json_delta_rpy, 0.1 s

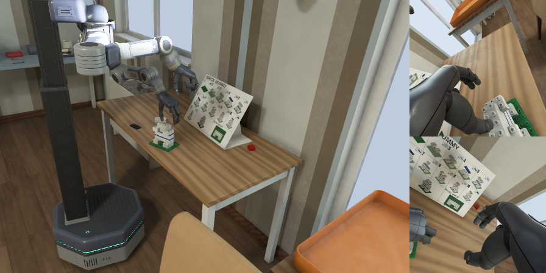R 403 -341 324, 0 0 -100, 99 10 0, 53, tips 15 13 124, 24 81 125, 6 81 125, -10 40 66, -21 39 60. L 366 -235 148, 5 -9 -99, -54 83 -10, 70, tips 15 -4 124, 24 -89 125, 6 -89 125, -10 -40 66, -22 -39 59. Base. Camera -34 -1512 765, 38 80 -46, 92 -40 6

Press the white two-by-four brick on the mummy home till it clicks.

{"left": {"position": {"x": 1.9, "y": -3.0, "z": 0.6}, "rotation": {"roll": -0.5, "pitch": -0.4, "yaw": 0.2}, "grip": 0.73}}
